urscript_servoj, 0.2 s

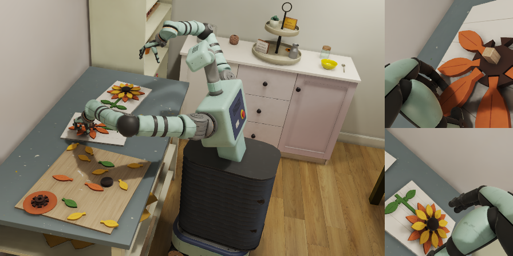R joints 146 68 -82 107 -118 108 -144, 516 -111 299, 0 0 -100, 100 0 0, 81, tips 13 -10 103, 18 89 104, 3 90 105. L joints 110 73 -97 90 -117 51 -148, 689 272 20, 1 0 -100, -99 11 -1, 17, tips 14 -18 91, 14 -59 91, 5 -37 57. Torso joints 102. Base. Camera -250 1630 1173, 23 -80 -56, -94 -34 10
servoj([2.5555, 1.1937, -1.4394, 1.8624, -2.0555, 1.8802, -2.5161]) # right
rq_move(0) # right
set_thumb([0.013, -0.010, 0.103]) # right
set_index([0.018, 0.089, 0.104]) # right
set_middle([0.003, 0.090, 0.105]) # right
servoj([1.9138, 1.2739, -1.6936, 1.5621, -2.0366, 0.8818, -2.5848]) # left
rq_move(201) # left
set_thumb([0.014, -0.018, 0.091]) # left
set_index([0.014, -0.059, 0.091]) # left
set_middle([0.005, -0.037, 0.057]) # left
set_torso([0.102])
set_base([0.000, 0.000, 0.0000])

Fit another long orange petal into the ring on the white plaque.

servoj([1.9099, 1.2658, -1.6940, 1.5489, -2.0286, 0.8810, -2.5926]) # left
rq_move(210) # left
set_thumb([0.014, -0.019, 0.090]) # left
set_index([0.015, -0.055, 0.090]) # left
set_middle([0.005, -0.037, 0.056]) # left
set_base([0.000, 0.000, 0.0006])
